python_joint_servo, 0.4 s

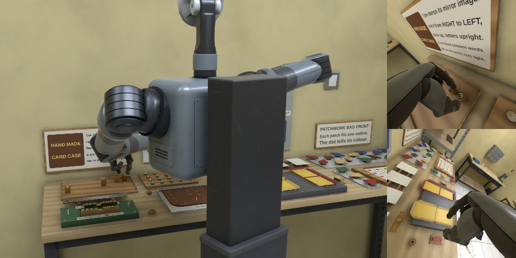R joints 107 121 -118 142 84 -111 168, 318 -457 223, 1 0 -100, -65 -76 -1, 12, tips 16 26 123, 25 66 125, 6 44 75, -13 40 67. L joints 60 0 -62 52 18 -81 111, 675 -84 55, 10 -20 -98, -74 -68 6, 13, tips 17 -26 123, 25 -67 125, 6 -44 74, -13 -40 66. Torso joints 716. Base. Camera -787 705 578, 77 -61 -21, -62 -78 0
right.servo_j([1.867, 2.110, -2.061, 2.483, 1.464, -1.939, 2.925])
right.gripper.move(0.012)
right.move_thumb(0.016, 0.026, 0.123)
right.move_index(0.025, 0.066, 0.125)
right.move_middle(0.006, 0.044, 0.075)
right.move_ring(-0.013, 0.040, 0.067)
left.servo_j([1.055, -0.004, -1.085, 0.905, 0.316, -1.412, 1.939])
left.gripper.move(0.013)
left.move_thumb(0.017, -0.026, 0.123)
left.move_index(0.025, -0.067, 0.125)
left.move_middle(0.006, -0.044, 0.074)
left.move_ring(-0.013, -0.040, 0.066)
torso.move(0.716)
base.move(0.000, 0.000, 0.000)

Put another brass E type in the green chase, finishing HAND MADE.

right.gripper.move(0.013)
right.move_index(0.025, 0.067, 0.125)
right.move_middle(0.006, 0.044, 0.074)
left.servo_j([1.052, -0.003, -1.089, 0.903, 0.309, -1.403, 1.945])
left.move_index(0.026, -0.067, 0.125)
left.move_middle(0.006, -0.044, 0.075)
left.move_ring(-0.013, -0.040, 0.067)
